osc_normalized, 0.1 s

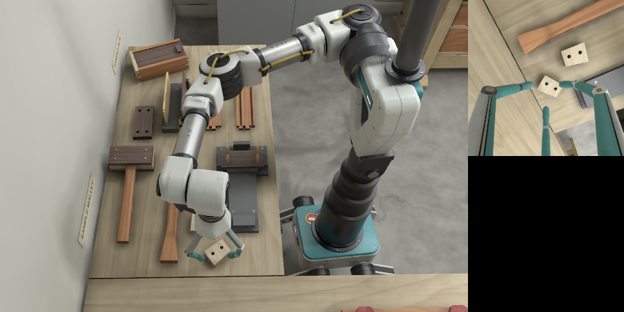R 467 258 65, 0 0 -100, -86 -51 0, 66, tips 0 -39 199, 34 20 199, -34 20 199. Camera 460 707 1125, -5 -56 -83, -99 10 -1

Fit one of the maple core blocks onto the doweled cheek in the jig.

[-0.007, -0.013, -0.018, 0.000, 0.000, 0.000, 0.25, 0.000, 0.000, 0.000, 0.000, 0.000, 0.000, 0.000, 0.000, 0.000]
